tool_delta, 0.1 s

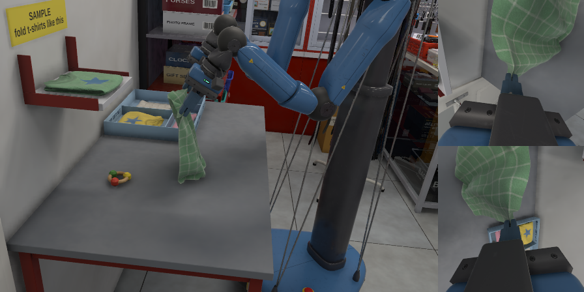R -78 377 1212, -50 86 -13, -86 -51 -6, 2. L -69 377 999, -51 86 -2, 86 51 3, 2. Base. Camera 1443, 3 43 90, 100 -7 0

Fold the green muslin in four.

R500518484491501502498 L496475488508502503498 B500500500
